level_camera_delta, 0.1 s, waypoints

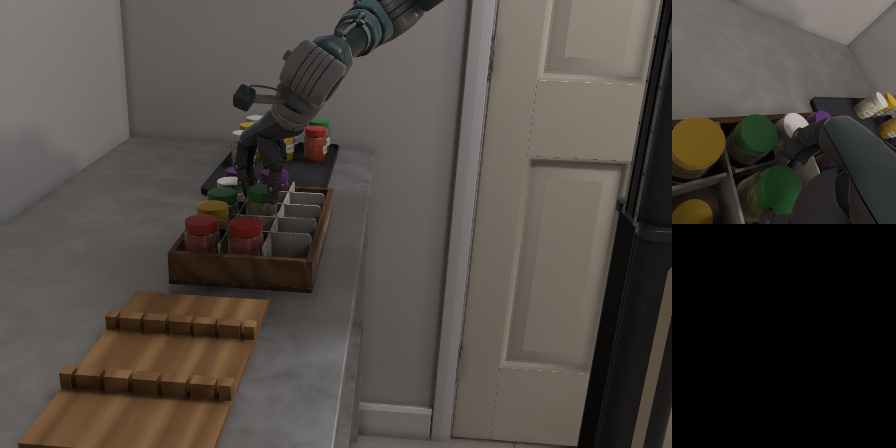R -106 356 1070, 0 100 0, -65 0 76, 39, tips 15 19 124, 24 72 125, 6 74 125, -11 43 56, -22 42 51. Base. Camera 446, 1 36 93, 100 -3 0

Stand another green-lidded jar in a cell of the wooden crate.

R500510500501500501486t501514497i499492498m500493498r500500500l501499501 B500499500
